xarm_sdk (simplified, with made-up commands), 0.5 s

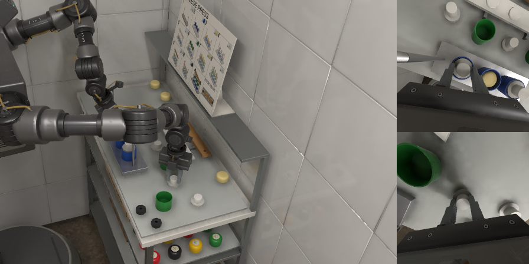R 570 -356 37, 0 0 -100, 71 -70 0, 29. L 474 -17 94, 37 4 -93, 10 -99 0, 39. Base. Camera -50 -1458 1219, 43 67 -60, 88 -47 9
right.set_servo_cartesian([569.9, -355.6, 37.2, -179.9, 0.0, 45.6])
right.set_gripper_position(223)
left.set_servo_cartesian([473.7, -17.1, 94.3, 180.0, -21.9, 6.0])
left.set_gripper_position(299)
base.move(0.0, 0.0, 0.0)

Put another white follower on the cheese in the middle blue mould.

right.set_servo_cartesian([563.7, -343.1, 64.9, -180.0, -0.1, 45.6])
right.set_gripper_position(191)
left.set_servo_cartesian([465.9, -12.5, 123.4, 180.1, -20.8, 5.4])
